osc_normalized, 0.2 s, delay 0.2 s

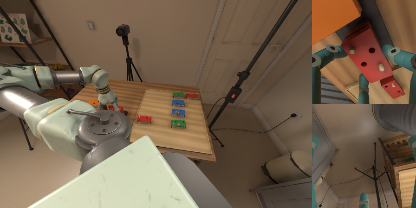R 312 -247 295, 0 0 -100, 0 100 0, 142, tips 0 -82 147, 71 41 147, -71 41 147. L 98 572 92, 2 -1 -100, 68 73 0, 59, tips 0 40 146, 31 -18 146, -31 -18 146. Base. Head 55 45. Camera 69 68 576, 40 58 -71, 82 -57 0

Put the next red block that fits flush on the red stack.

[0.000, 0.000, 0.000, 0.000, 0.000, 0.000, -1.00, 0.000, 0.000, 0.000, 0.000, 0.000, 0.000, 0.000, 0.000, 0.000, -0.003, 0.003, 0.001, 0.000, 0.000, 0.000, 0.39, 0.000, 0.000, 0.000, 0.000, 0.000, 0.000, 0.000, 0.000, 0.000, 0.000, 0.000, 0.000, 0.000, 0.000]
